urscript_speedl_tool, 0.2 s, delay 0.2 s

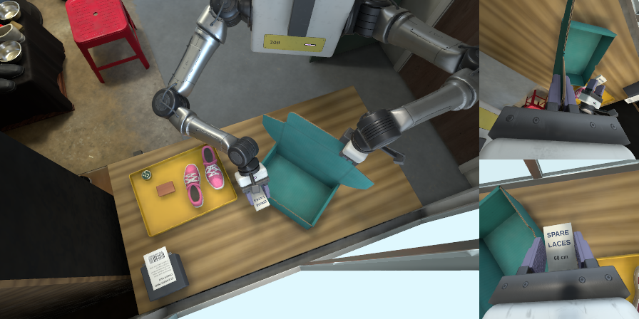R 46 984 234, 28 72 -63, -91 0 -41, 48. L 294 800 313, -8 100 6, -59 0 -81, 2. Base. Camera 1111, -1 94 35, 100 2 0

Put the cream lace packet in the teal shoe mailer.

speedl(in_tool([0.068, -0.216, 0.059, 0.44, -0.01, -0.42]), a=5) # right
rq_move(126) # right
speedl(in_tool([0.000, 0.000, 0.000, 0.00, 0.00, 0.00]), a=5) # left
rq_move(255) # left
set_base([0.000, 0.000, 0.00])
